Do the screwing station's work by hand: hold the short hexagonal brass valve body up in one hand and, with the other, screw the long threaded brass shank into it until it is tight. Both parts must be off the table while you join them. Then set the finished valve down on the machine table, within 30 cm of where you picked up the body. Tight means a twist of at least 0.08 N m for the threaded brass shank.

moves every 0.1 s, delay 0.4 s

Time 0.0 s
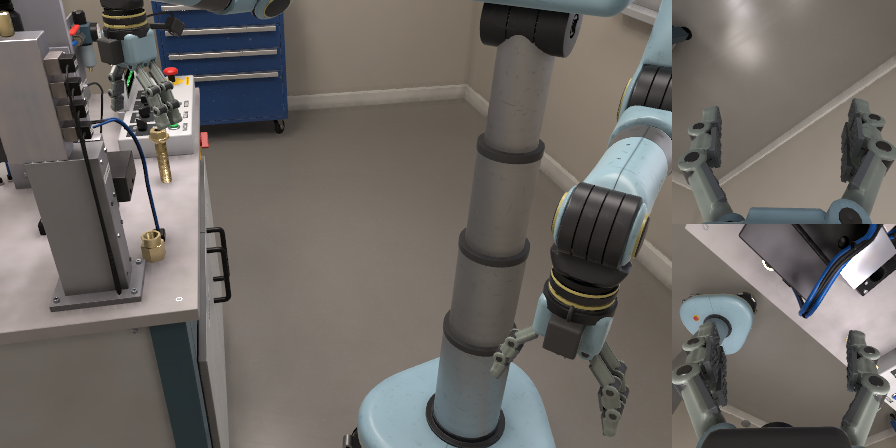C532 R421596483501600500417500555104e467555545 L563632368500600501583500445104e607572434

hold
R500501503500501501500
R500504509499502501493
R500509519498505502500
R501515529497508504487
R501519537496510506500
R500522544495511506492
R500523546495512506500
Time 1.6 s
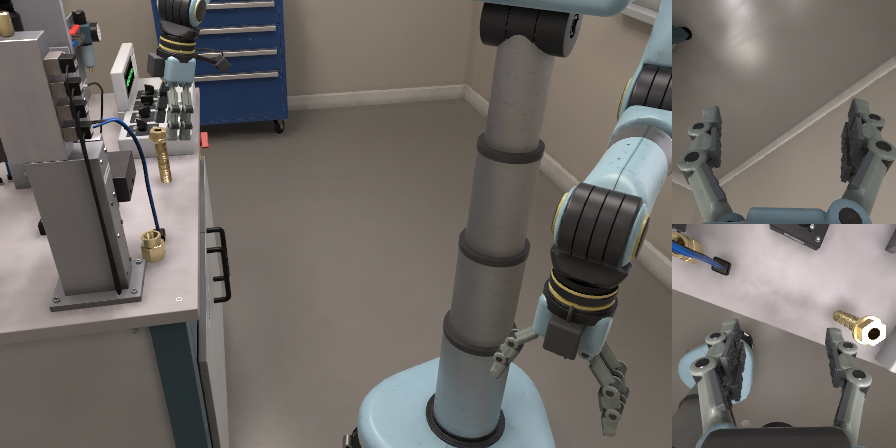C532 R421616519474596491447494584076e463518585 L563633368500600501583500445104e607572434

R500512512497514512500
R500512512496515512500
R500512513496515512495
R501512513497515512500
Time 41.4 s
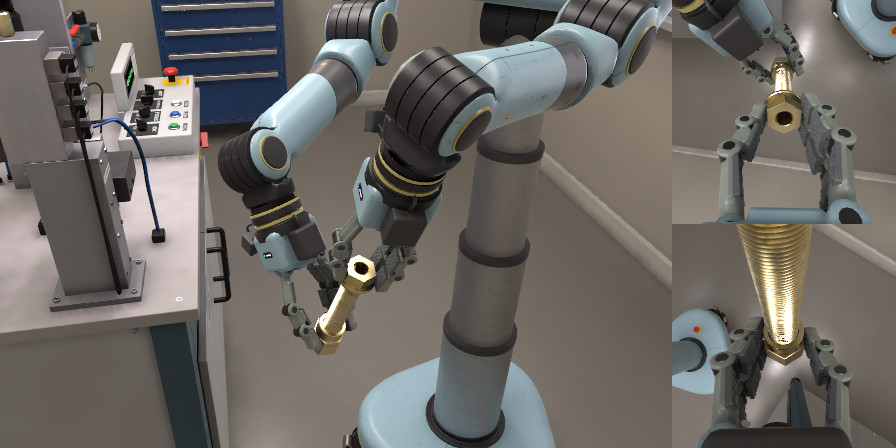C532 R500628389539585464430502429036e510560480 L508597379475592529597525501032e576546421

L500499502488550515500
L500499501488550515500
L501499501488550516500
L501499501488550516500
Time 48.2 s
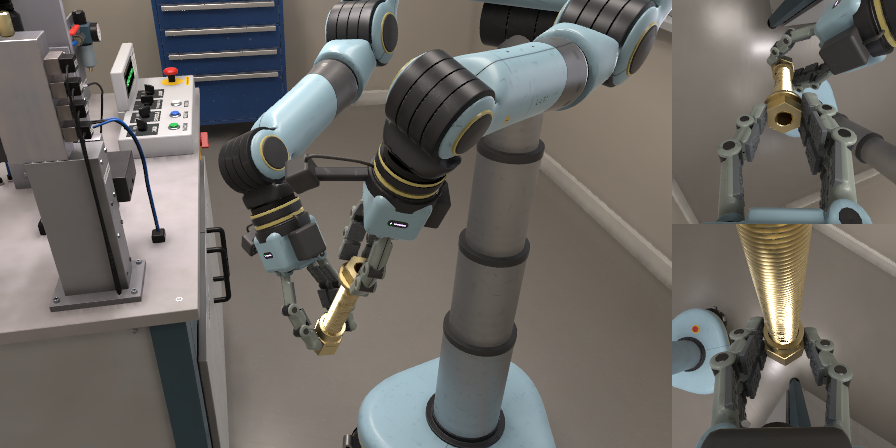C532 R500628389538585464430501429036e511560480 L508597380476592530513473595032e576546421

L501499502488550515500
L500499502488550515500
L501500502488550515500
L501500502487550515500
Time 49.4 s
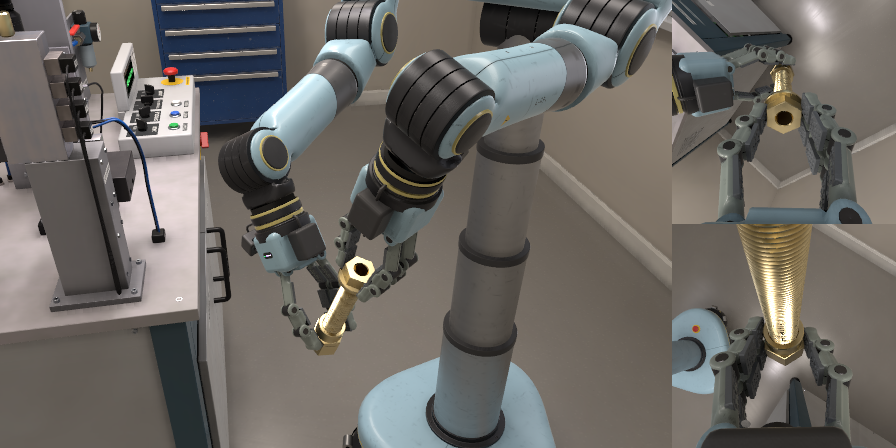C532 R500628389538585464430502429036e510560480 L508598380476593529555538425032e576546421

L500499502488550516500
L500499502488550515500
L500500502488550515500
L501500502488550515500
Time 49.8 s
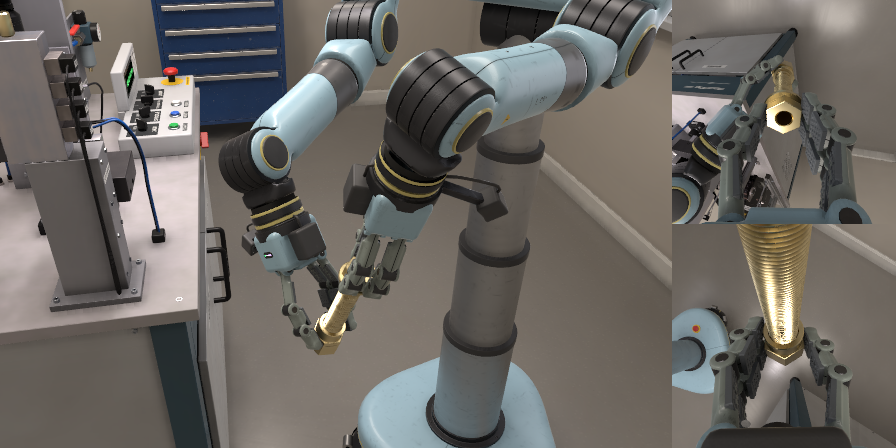C532 R500628389538585464430502429036e511560480 L508598380475593528480524405032e576546422

L501500502488550515500
L501500502488550515500
L501500502488550515500
L501500502488550515500
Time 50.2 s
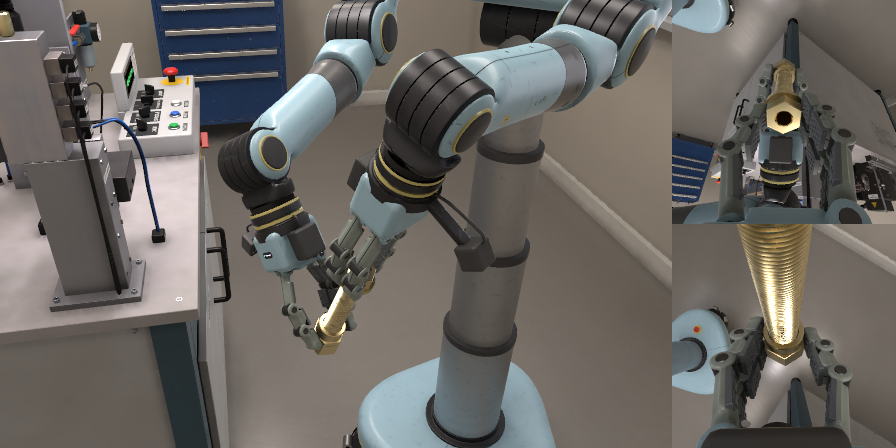C532 R500628389539585464430502429036e510560480 L508598380475593528418495443032e576546422

L501499502488547514500
L501499502493530509500
hold
hold
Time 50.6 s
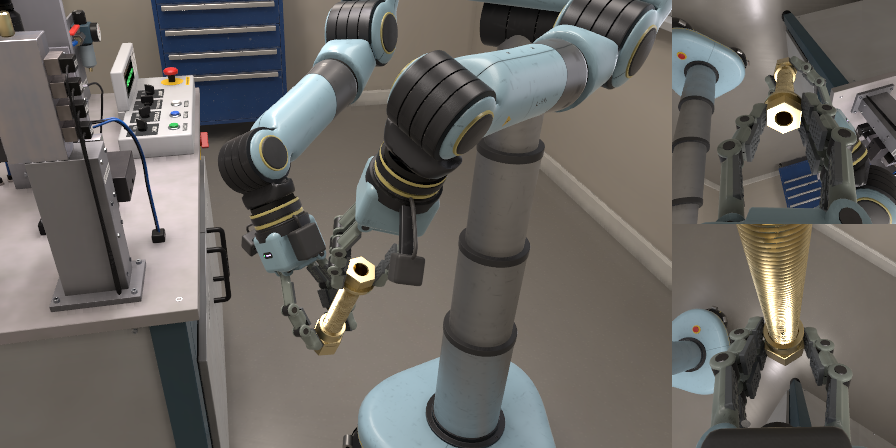C532 R500628389539585464430502429036e511560480 L508598380475592529406469516032e576546422

hold
L501500502501500499513
hold
L500499501500500500500
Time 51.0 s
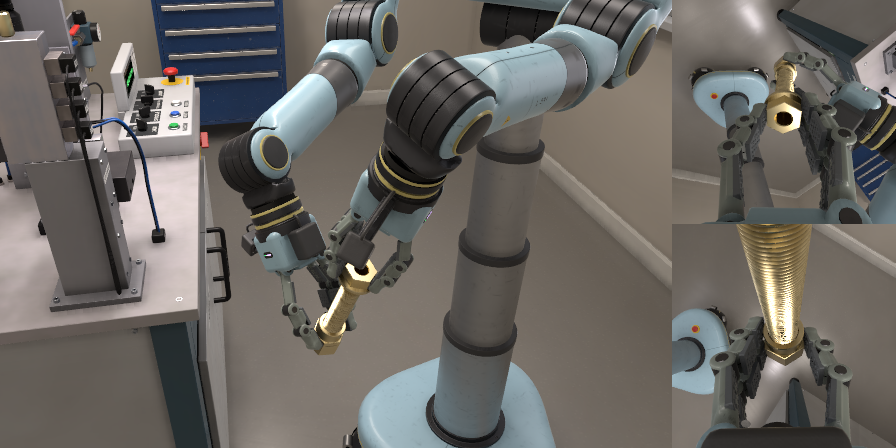C532 R500628389538585464430501429036e511560480 L508598380475592529416464542032e576546422

hold
L501499500503489497500
L501499500508469490500
L500499500512455485500
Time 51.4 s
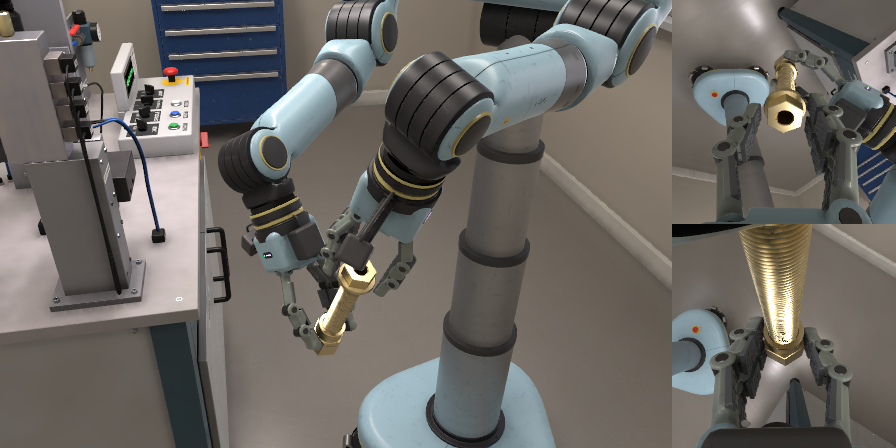C532 R500628389538585464430502429036e510560480 L508598380476592530416465542045e576546422

L500499501513451484500
L501499501513450484500
L501499501513450484500
L500499501512451484500
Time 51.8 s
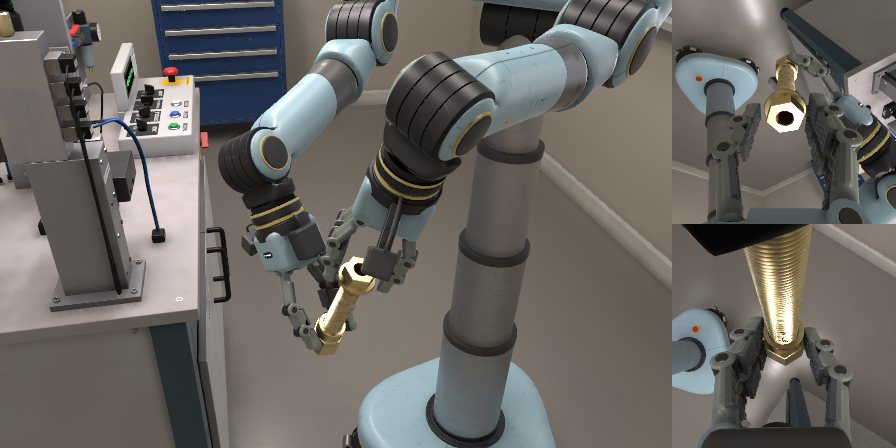C532 R500628389538585464430502429036e511560480 L508598380476592530404474503045e576546421

L500499501512451484500
L500499501513450485500
L501499500513450485500
L501500500513451484500
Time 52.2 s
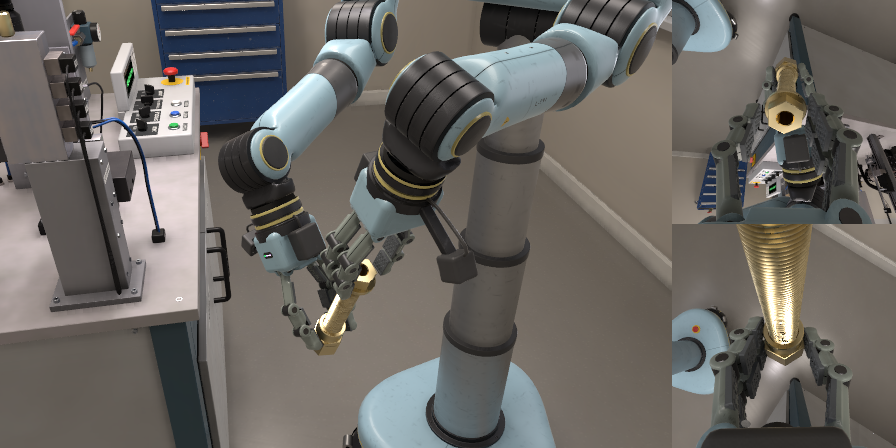C532 R500628389538585464430502429036e511560480 L508598380476592530426502433045e576546421

L501499501513451484500
L500499501513450484500
L500499501513450484500
L501499501513451485500
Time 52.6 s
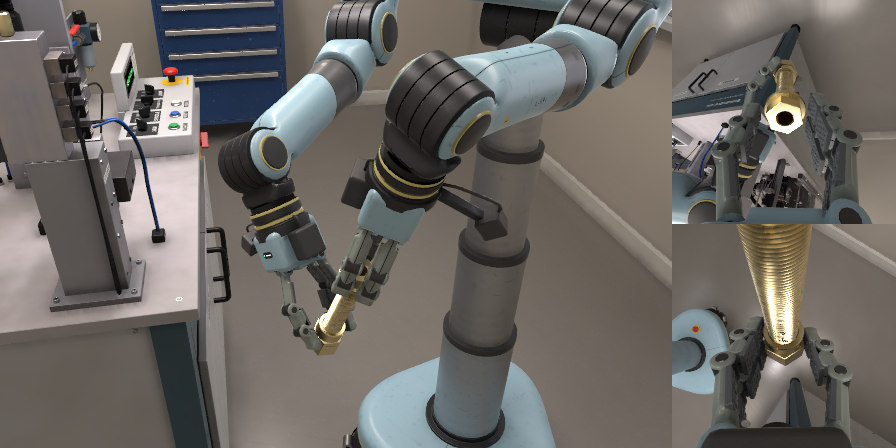C532 R500628389538585464430502429036e511560480 L508598380476592530494529404045e576546421

L501499501513451485500
L501500501513450484500
L500499501513450484500
L500499501513451484500
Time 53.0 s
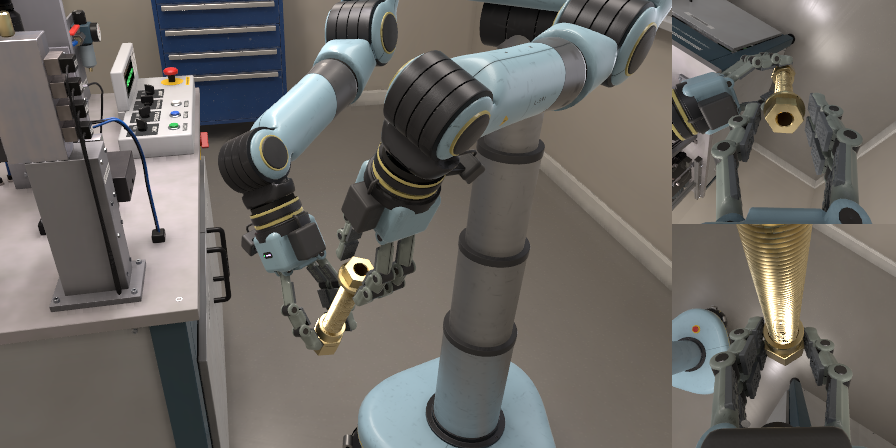C532 R500628389538585464430502429036e511560480 L508598380476592530565538435045e576546421

L500499500513451485500
L501499500513450485500
L501500501513450484500
L501500501513451484500
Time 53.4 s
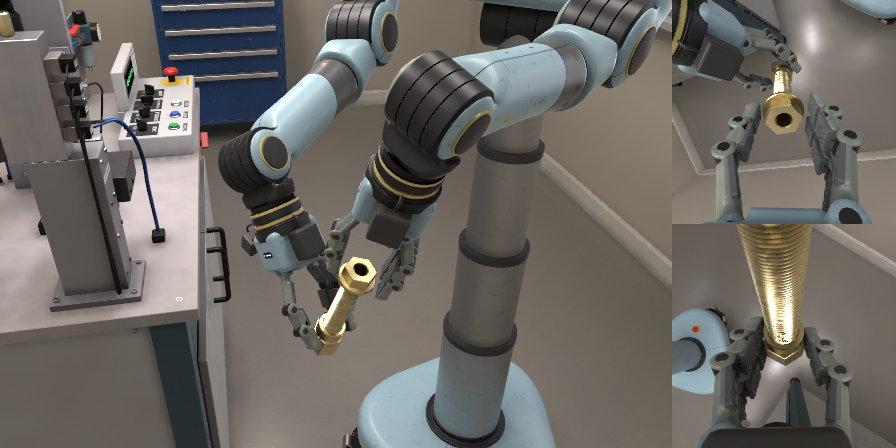C532 R500628389538585464430502429036e511560480 L508598380476592530597524505045e576546421

L500499501513451484500
L500499500513450484500
L500499501513450484500
L501499501510462488500
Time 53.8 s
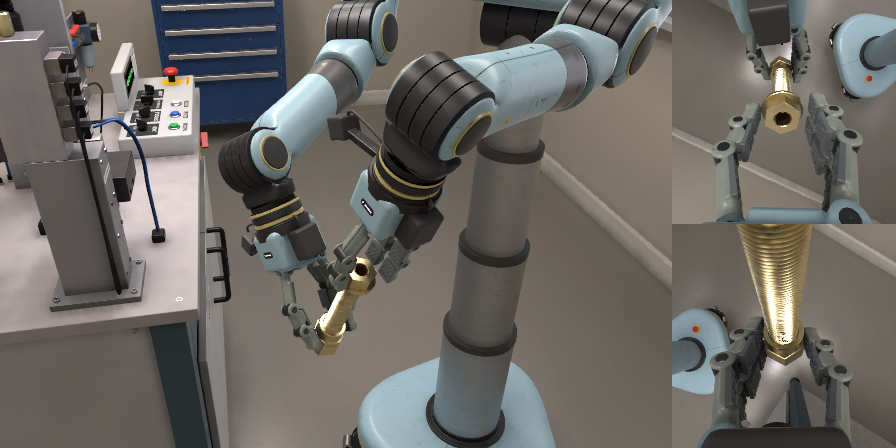C532 R500628389538585464430502429036e511560480 L508598380476592530569495572045e576546421

L501499501504481494500
hold
hold
L500499501500501500460
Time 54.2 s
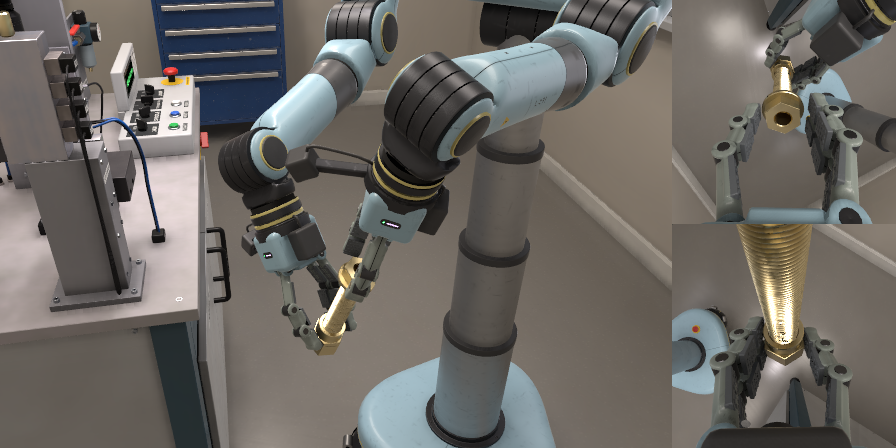C532 R500628389538585464430502429036e511560480 L508598380476592530505470595045e576546421

L500499501500501500460
L501499500500500501460
L501500501500500501467
L501499501500500500500
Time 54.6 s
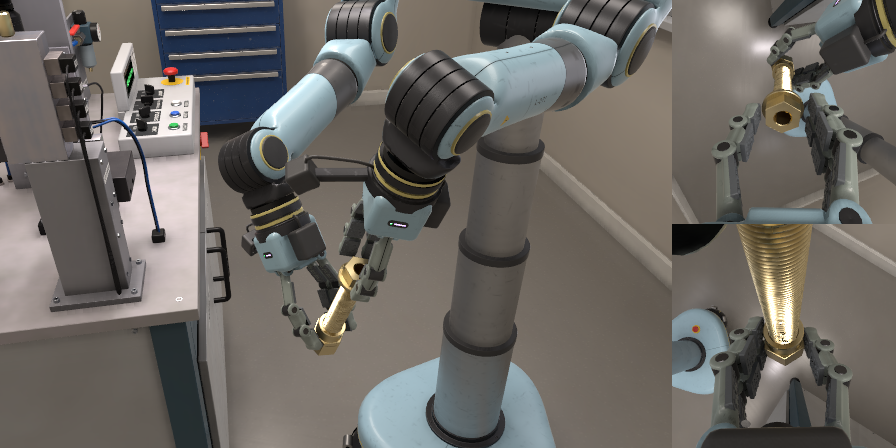C532 R500628389538585464430502429036e511560480 L508598380476592530500469595043e576546421

hold
hold
hold
L501500501495521507500
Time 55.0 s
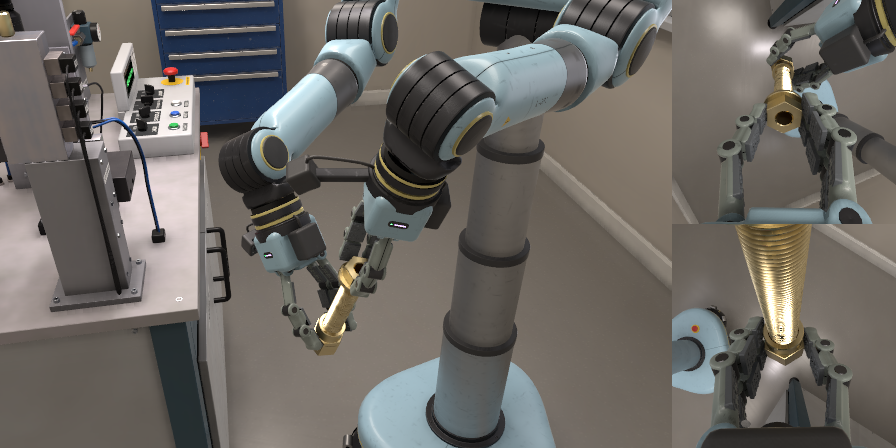C532 R500628389538585464430501429036e511560480 L508598380476592530501469595032e576546421

L501500501489541513500
L501499501487549515500
L500499501487550516500
L500499501488550516500
L501499501488550516500
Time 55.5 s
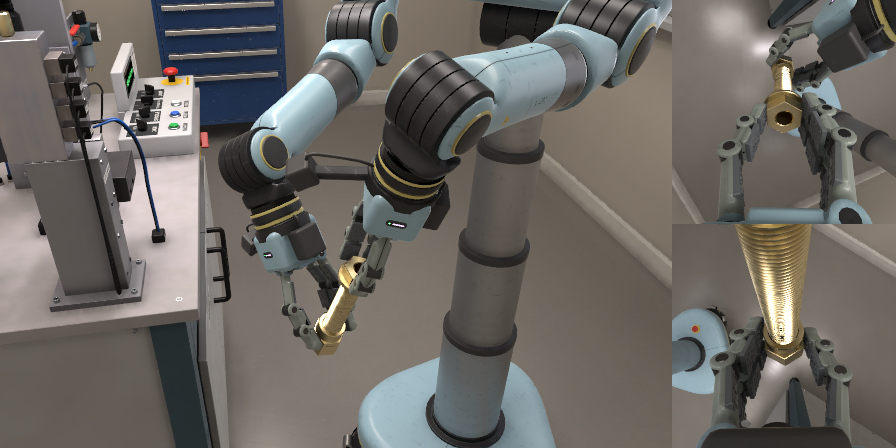C532 R500628389538585464430501429036e511560480 L508598380475592530522476594032e576546422

L501499501488550515500
L501499502488550515500
L501499502488550515500
L501499502488550515500
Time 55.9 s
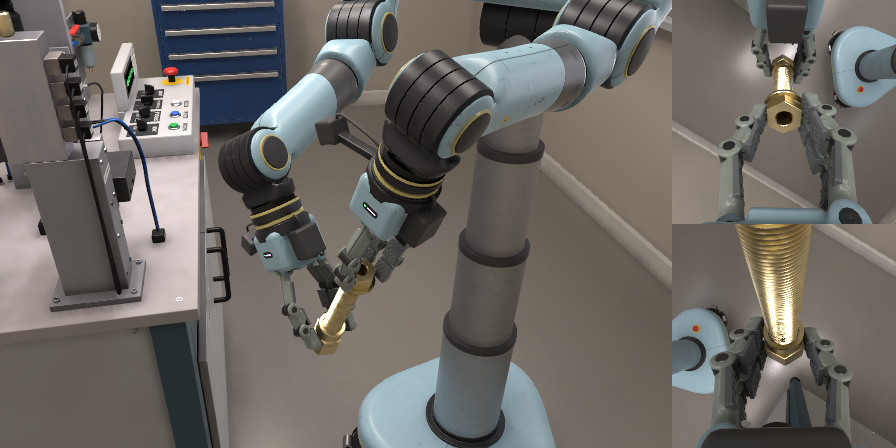C532 R500628389538585464430502429036e511560480 L508598380475593529583505555032e576546422

L501499501488550515500
L501499501488550516500
L501499501488550516500
L501499501487550516500
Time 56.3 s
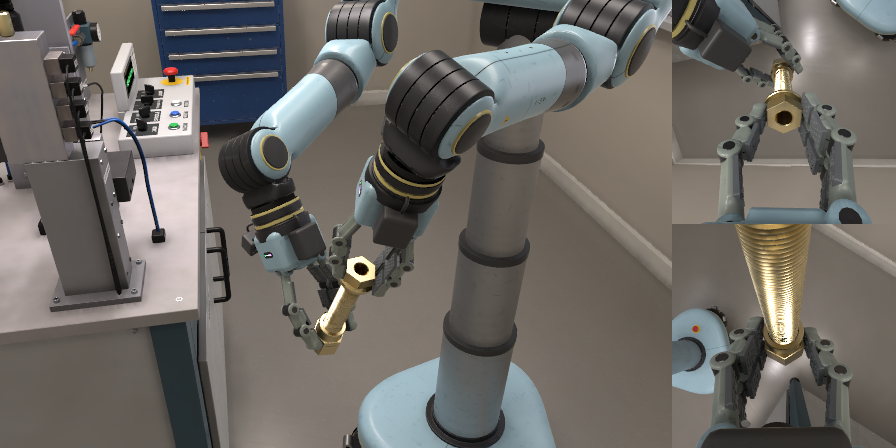C532 R500628389538585464430501429036e511560480 L508598380475592529593531482032e576546422

L500499502487550516500
L500499502488550516500
L501499502488550516500
L501499502488550516500
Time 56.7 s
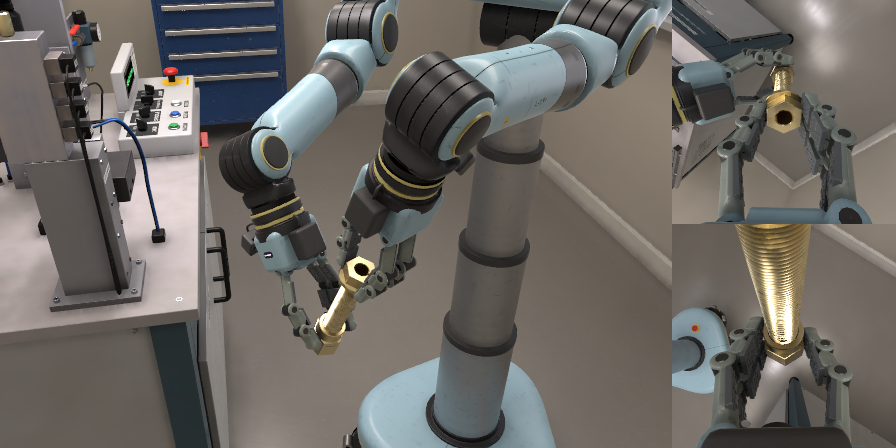C532 R500628389538585464430501429036e511560480 L508598380476592529546538420032e576546422

L501499502488550515500
L501499502488550515500
L501500502488550515500
L501500501488550515500
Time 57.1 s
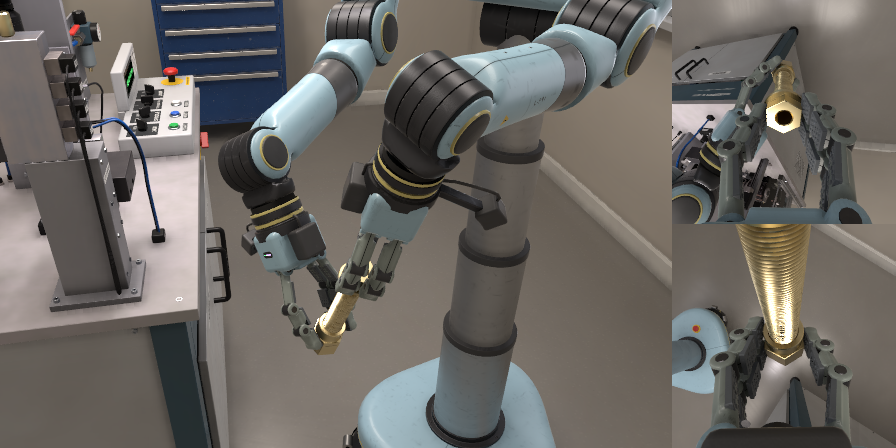C532 R500628389538585464430502429036e511560480 L508598380475593528470521407032e576547422

L501500501488550515500
L501499501488550515500
L501499502487550515500
L501499502488546514500
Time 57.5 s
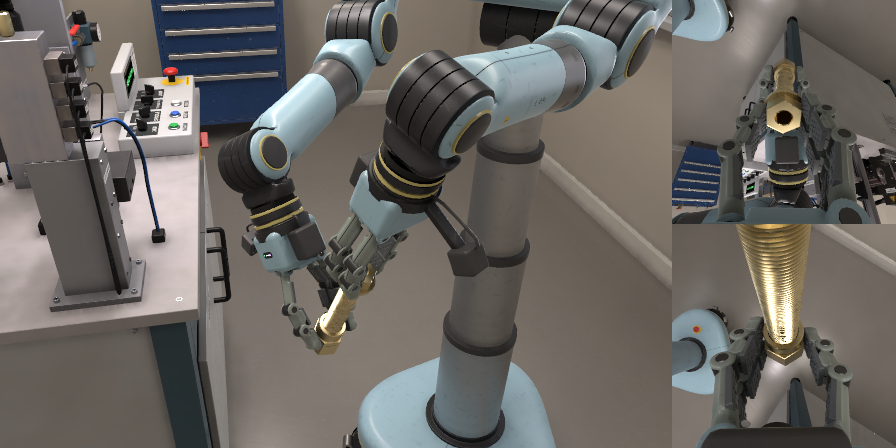C532 R500628389539585464430502429036e510560480 L508598380475592529413491451032e576547422

L501500502493529509500
L501500501498511503500
hold
hold
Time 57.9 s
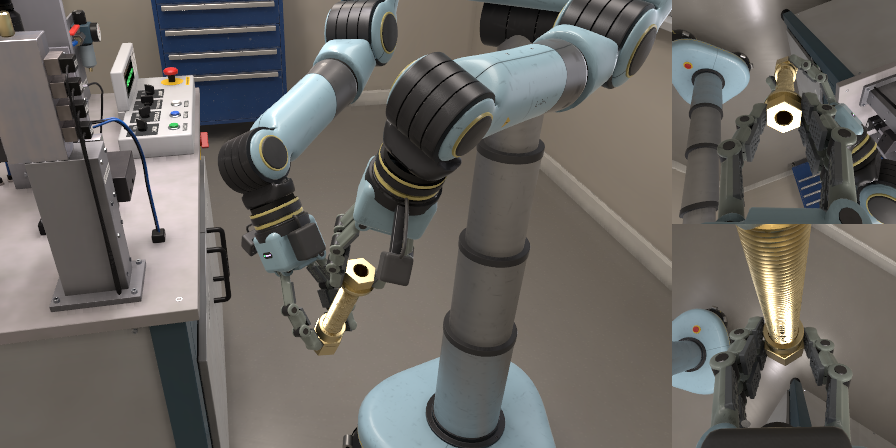C532 R500628389539585464430502429036e510560480 L508598380475592529409468525032e576546422

L500499501501500500513
hold
hold
L501499501
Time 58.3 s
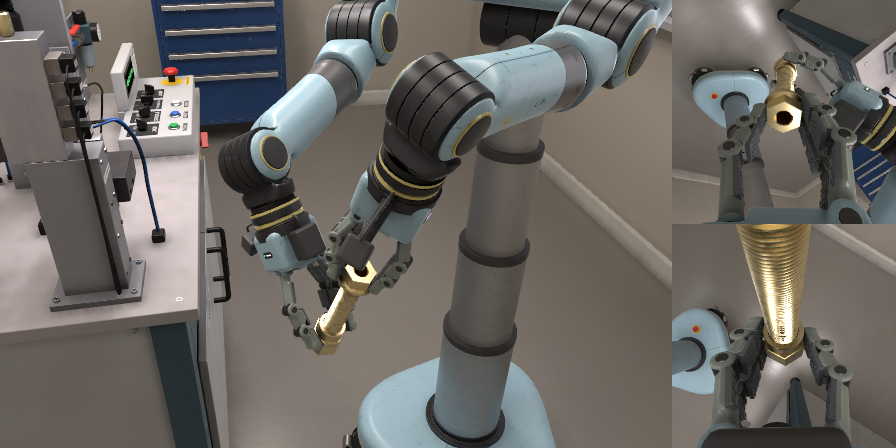C532 R500628389538585464430502429036e510560480 L508598380475592529416464542032e576546422

L501499501500497499500
L501499501505479493500
L500499501510461487500
L500499500513452485500
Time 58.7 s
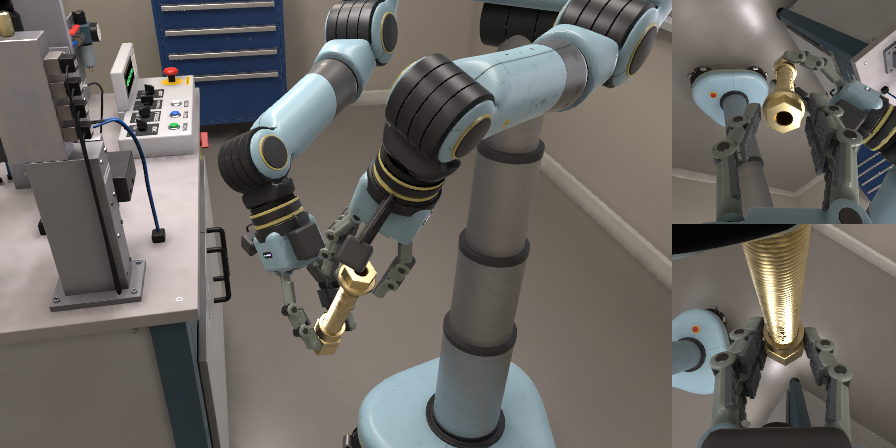C532 R500628389538585464430502429036e511560480 L508598380475592530416464542045e576546421

L500499501513451484500
L501499501513451484500
L501499501513450484500
L501499501513450484500
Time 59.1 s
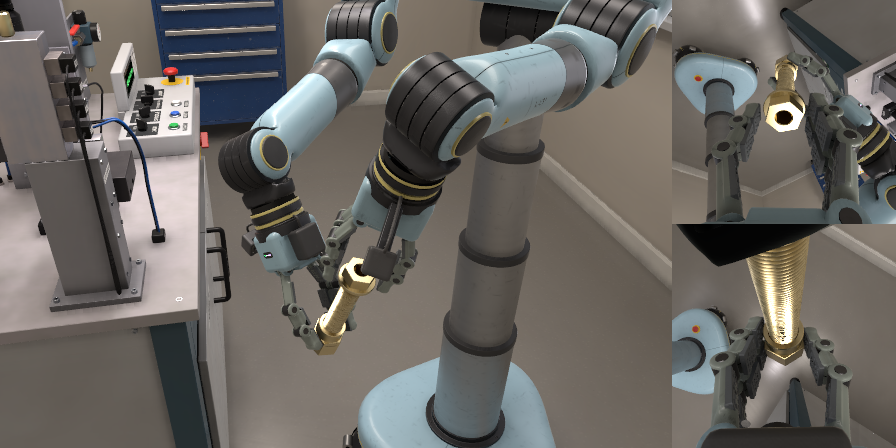C532 R500628389538585464430502429036e511560480 L508598380476592530404474503045e576546421

L500499501513450484500
L500500501513451484500
L500500500513451484500
L501499500513450484500
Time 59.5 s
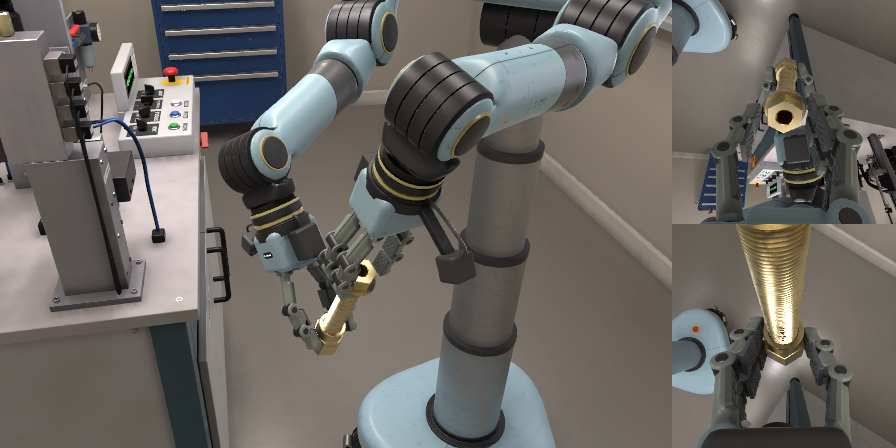C532 R500628389538585464430502429036e511560480 L508598380476592530426502433045e576546421

L501499501513450484500
L501499501513451485500
L500499501512451485500
L500499501513450484500
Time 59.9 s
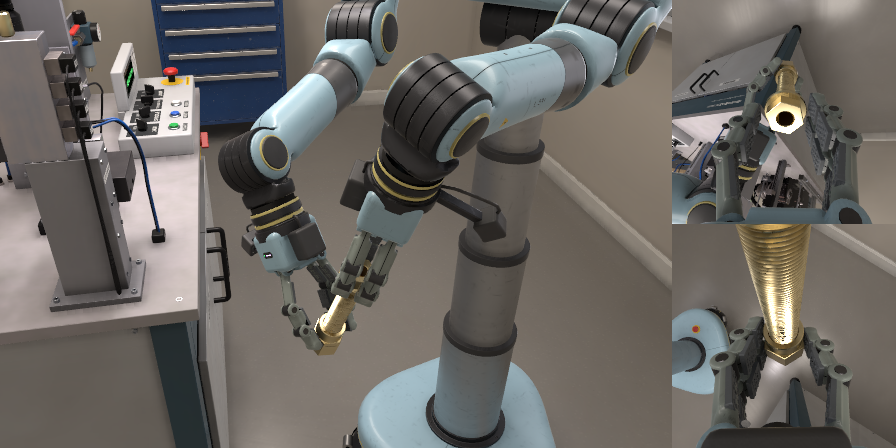C532 R500628389538585464430502429036e511560480 L508598380476592530494529405045e576546421

L500499501513450484500
L501499500513451484500
L501500501513451484500
L501499501513450485500
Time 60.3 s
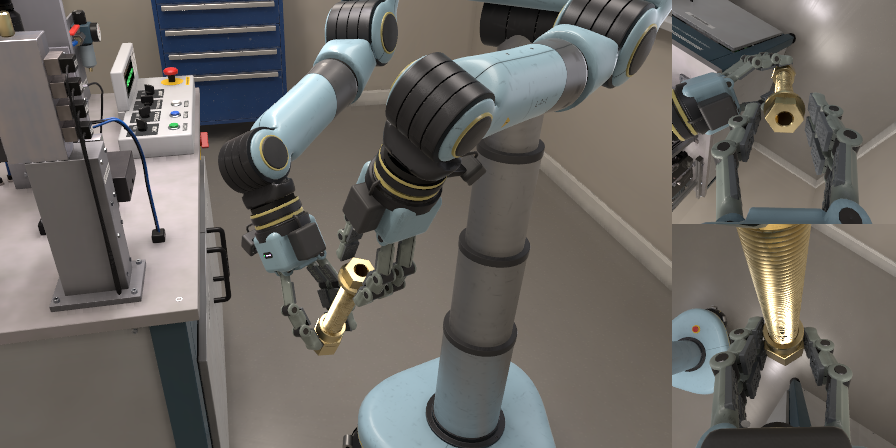C532 R500628389538585464430502429036e511560480 L508598380475592529565538435045e576546422

L500499501513450485500
L500499500513451484500
L500500500513451484500
L501499501513450484500
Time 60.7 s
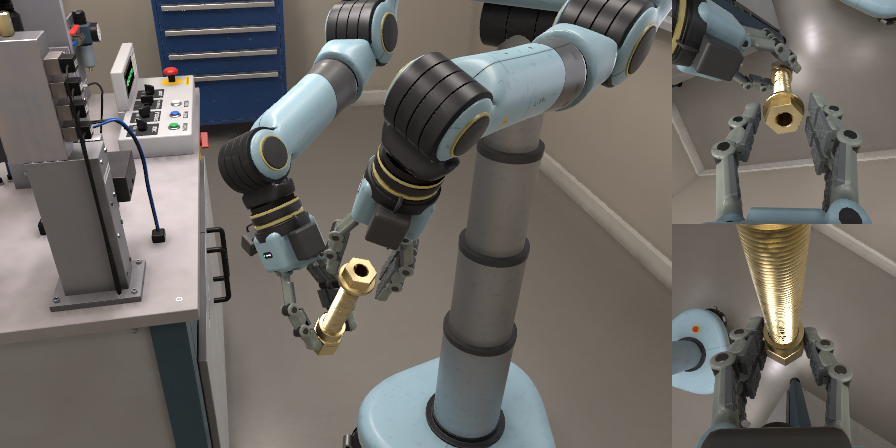C532 R500628389538585464430502429036e511560480 L508598380476592530597524505045e576546422

L501499501513450484500
L501499501512451485500
L500499501512454486500
L500500501508471491500
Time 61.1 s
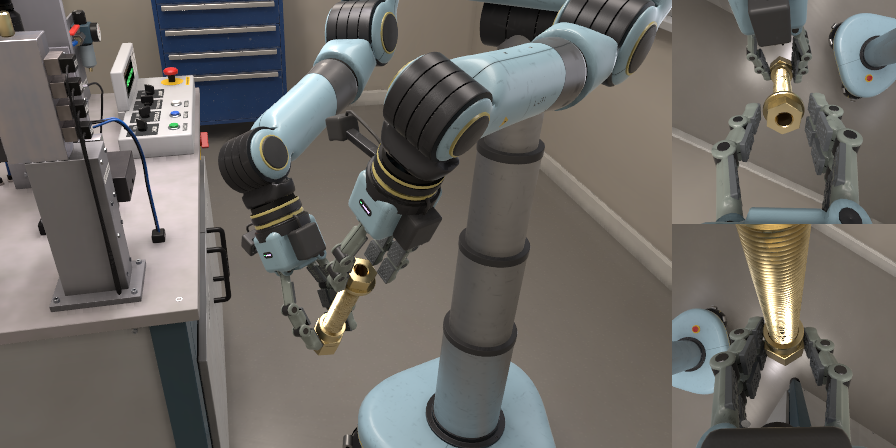C532 R500628389538585464430502429036e511560480 L508598380476592530569495572045e576546421

hold
L501499500500499499500
L501499501500500500460
L501499501500500500460
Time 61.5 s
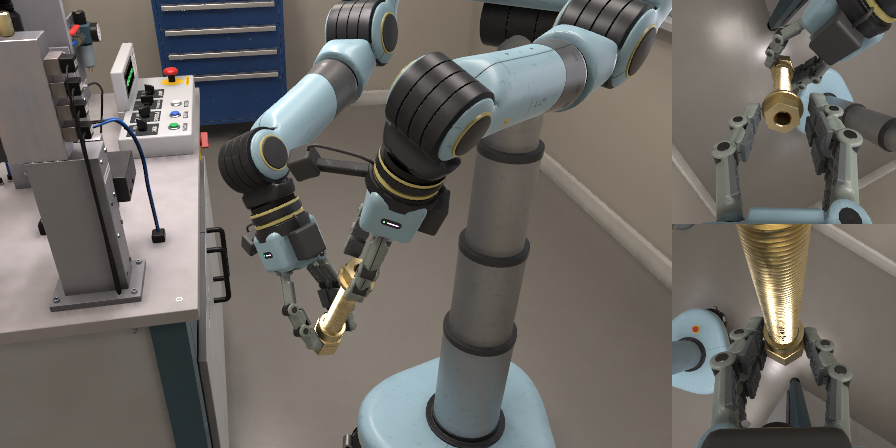C532 R500628389538585464430502429036e511560480 L508598380475592530504470595045e576546421

L501499501500500500460
L500499501499500500465
L500499501
hold
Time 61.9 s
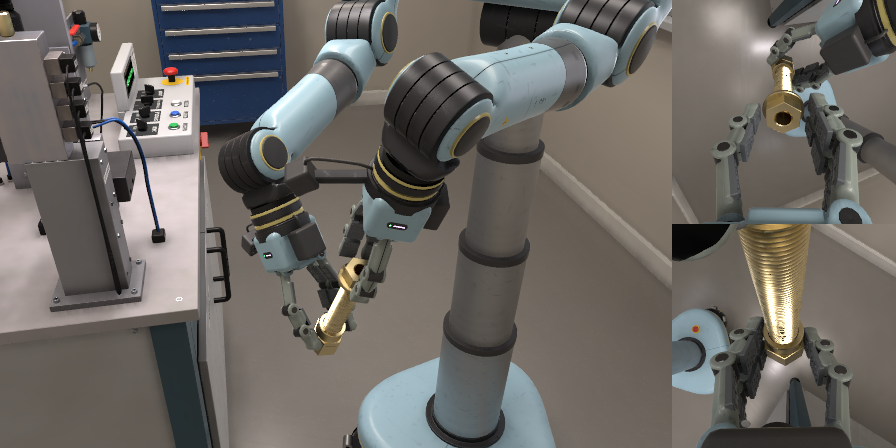C532 R500628389538585464430502429036e511560480 L508598380476592530500469595040e576546421

hold
hold
hold
hold
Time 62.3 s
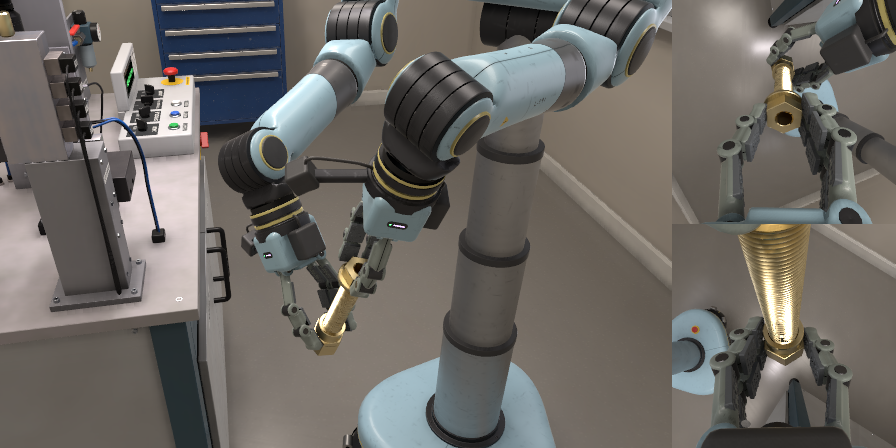C532 R500628389539585464430501429036e511560480 L508598380476592530500470595032e576546422

hold
L500499500
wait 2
L501499500495521507500
L501499501489541514500
L500499501487549516500
L500499501487550516500
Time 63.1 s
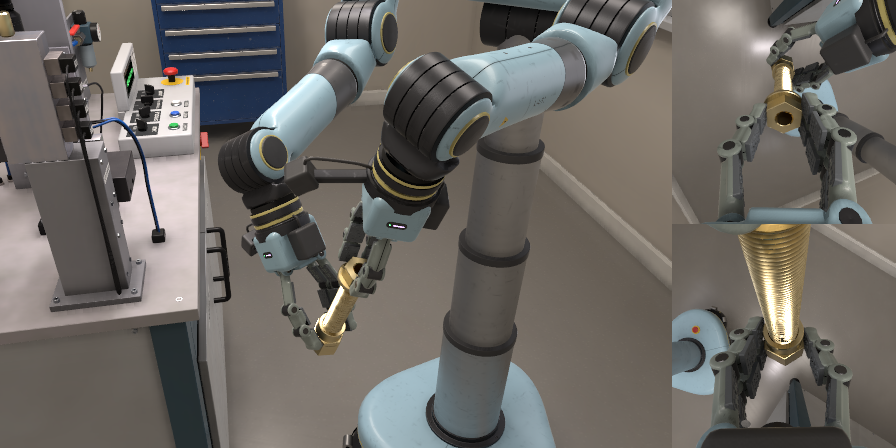C532 R500628389539585464430502429036e510560480 L508598380476592530500469595032e576546421

L500498501488550516500
L500499501488550516500
L501499502488550516500
L501499502488550515500
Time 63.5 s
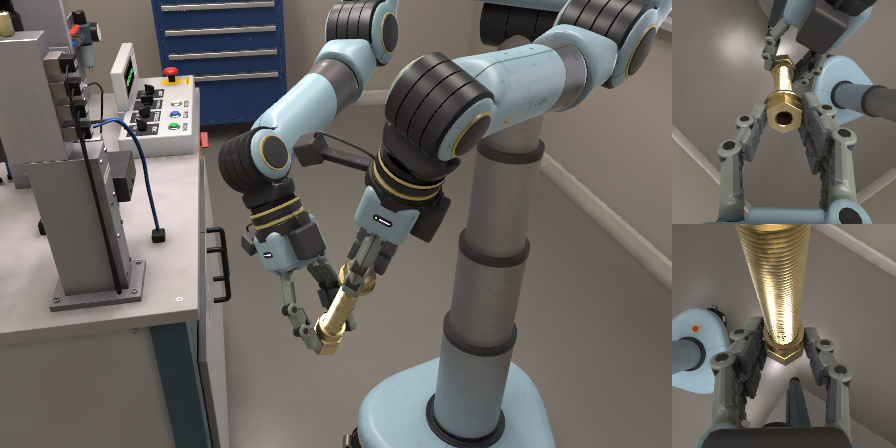C532 R500628389538585464430502429036e510560480 L508598380476593529557490581032e576546422

L501499502488550515500
L501499501488550515500
L501499501488550515500
L501499501488550515500
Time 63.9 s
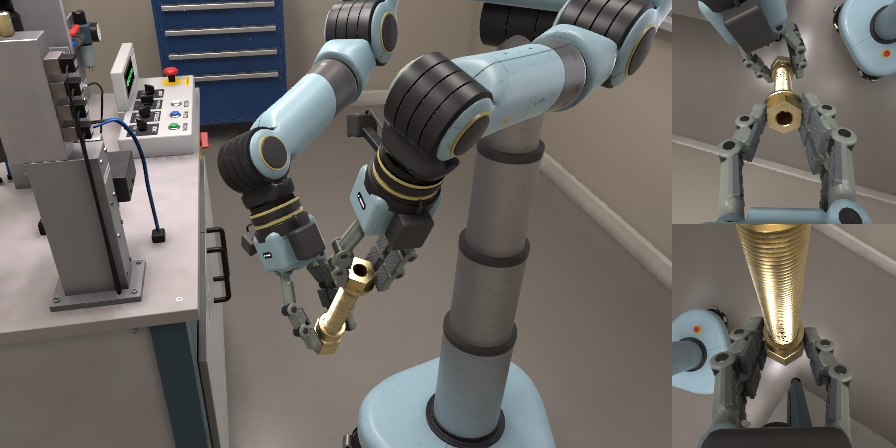C532 R500628389539585464430502429036e510560480 L508598380475593529596520520032e576546422

L501499501488550516500
L501498501487550516500
L501498501487549516500
L500499502488549516500
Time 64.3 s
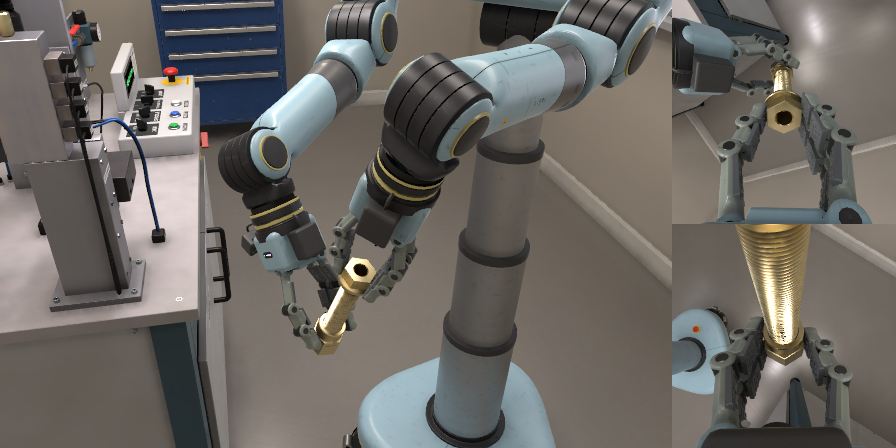C532 R500628389539585464430502429036e511560480 L508598380476592529576537446032e576546421

L500499502488550516500
L501499501488550516500
L501499501488550515500
L501499502488550515500
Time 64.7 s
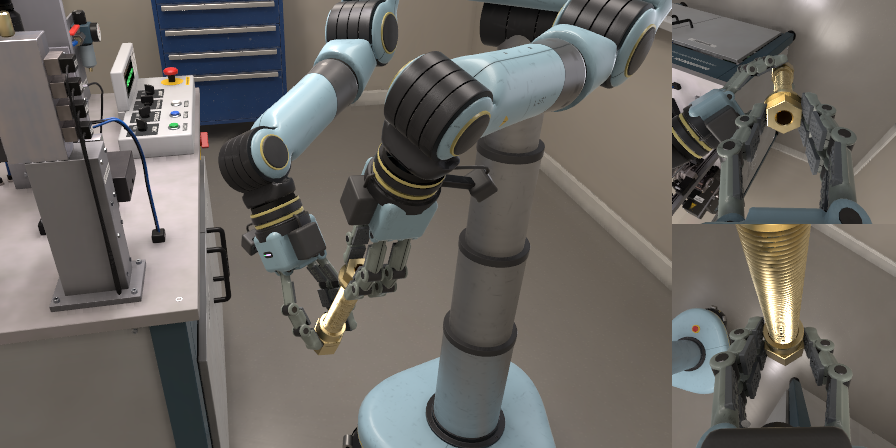C532 R500628389538585464430502429036e511560480 L508598380475593528509531406032e576546422

L501499502488550515500
L501499502488550515500
L501499501488550515500
L501499501487550515500
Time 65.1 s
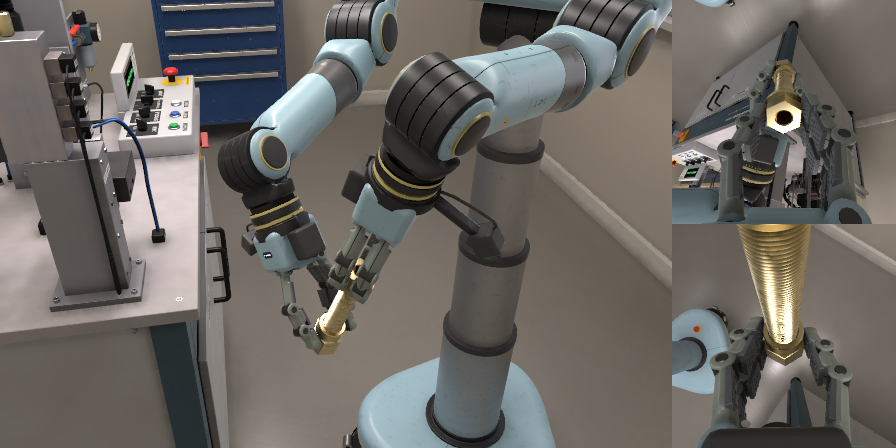C532 R500628389539585464430502429036e510560479 L508598380475593528437507423032e576546422

L501499501487550515500
L501499501488547514500
L501499501493530508500
L501499501498511503500
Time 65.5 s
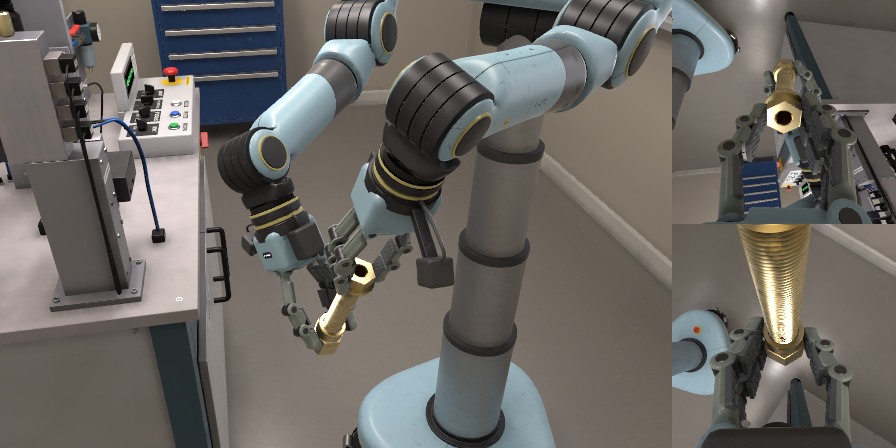C532 R500628389539585464430502429036e510560480 L508598380475592529403478487032e576546422

hold
hold
L501499501500500500513
L500499501
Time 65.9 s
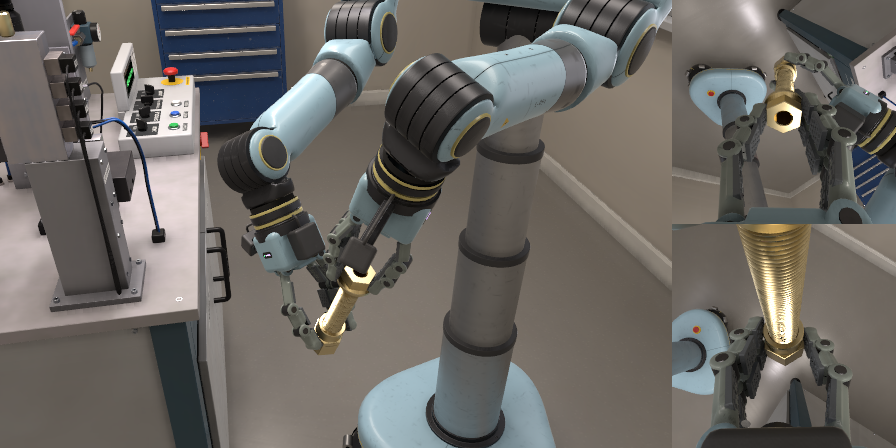C532 R500628389539585464430502429036e510560480 L508598380476592530416464542032e576546421

L500499501
hold
L501499501501496498500
L501499501506479493500
